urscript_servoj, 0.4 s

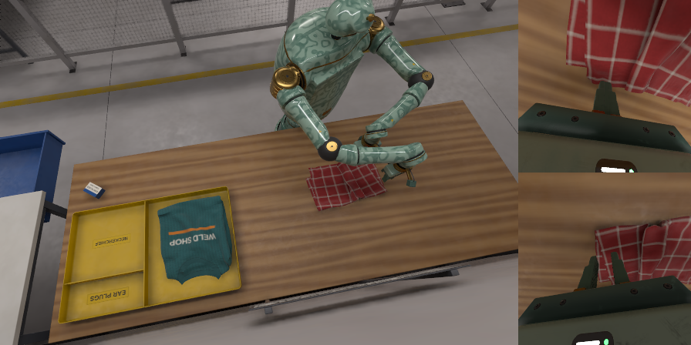R joints 85 10 -74 63 110 -116 -75, 588 -59 108, 1 1 -100, -26 -97 -1, 24. L joints 91 5 -100 91 110 -95 96, 427 -42 53, 0 -1 -100, -36 -93 1, 0. Torso joints 289. Base. Camera 621 -756 1137, -35 24 -91, 61 79 -3
servoj([1.4892, 0.1692, -1.2969, 1.1052, 1.9258, -2.0255, -1.3155]) # right
rq_move(198) # right
servoj([1.5894, 0.0870, -1.7422, 1.5955, 1.9224, -1.6599, 1.6680]) # left
rq_move(255) # left
set_torso([0.289])
set_base([0.000, 0.000, 0.0000])

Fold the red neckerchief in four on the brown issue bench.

servoj([1.4533, 0.4763, -1.3157, 1.5353, 2.0096, -2.0564, -1.1503]) # right
rq_move(224) # right
servoj([1.5886, 0.0909, -1.7445, 1.6036, 1.9194, -1.6583, 1.6723]) # left
set_base([0.000, 0.000, -0.0002])
